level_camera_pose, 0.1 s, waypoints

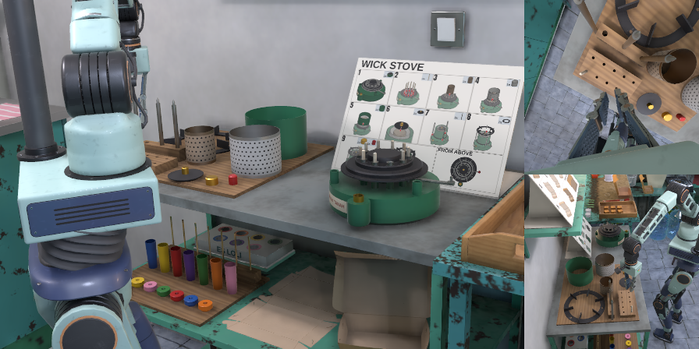R -344 406 1729, 0 100 -1, 98 0 18, 17. Base. Camera 1408, -2 31 95, 100 5 0
R414601682500600499598500518017 B500500500

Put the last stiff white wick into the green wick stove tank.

R408602686500600500599500517017
